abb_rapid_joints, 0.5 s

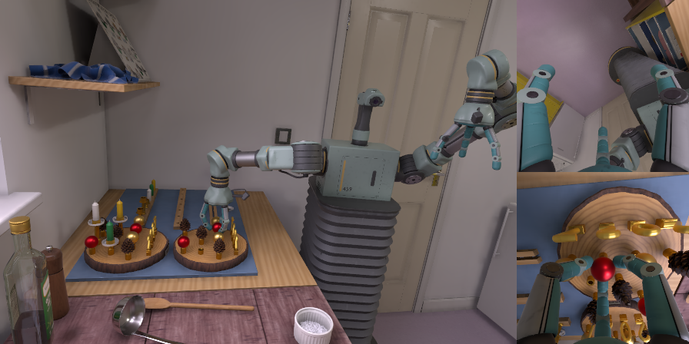R joints 105 3 95 117 52 93 57, 294 -525 87, 0 0 -100, 92 -39 0, 33, tips 0 -25 147, 22 13 147, -20 12 147. L joints 142 29 -103 82 -100 139 -88, 421 166 418, 0 0 -100, 0 -100 0, 142, tips 0 82 147, 71 -41 147, -71 -41 147. Torso joints 343. Base. Camera 1285 -412 568, -96 1 -27, -1 100 8
T_ROB_R: MoveAbsJ [104.9,3.4,95.2,116.5,51.8,93.2,57.0], vmax, fine, tool0;
T_ROB_R: g_MoveTo 33.1;
T_ROB_R: Set_thumb [0.0,-24.9,146.7];
T_ROB_R: Set_index [21.9,12.6,146.8];
T_ROB_R: Set_middle [-20.5,11.6,146.7];
T_ROB_L: MoveAbsJ [142.1,28.5,-103.3,81.9,-99.9,139.5,-88.2], vmax, fine, tool0;
T_ROB_L: g_MoveTo 142.1;
T_ROB_L: Set_thumb [0.0,82.0,146.6];
T_ROB_L: Set_index [71.1,-41.1,146.5];
T_ROB_L: Set_middle [-71.1,-41.0,146.5];
Set_torso [342.8];
Set_base [0.0,0.0,0.0];

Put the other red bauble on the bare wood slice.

T_ROB_R: MoveAbsJ [104.8,3.4,95.2,116.5,51.8,93.3,57.0], vmax, fine, tool0;
T_ROB_R: g_MoveTo 45.2;
T_ROB_R: Set_thumb [0.0,-30.5,145.9];
T_ROB_R: Set_index [26.3,15.5,146.1];
T_ROB_R: Set_middle [-26.2,15.7,146.6];
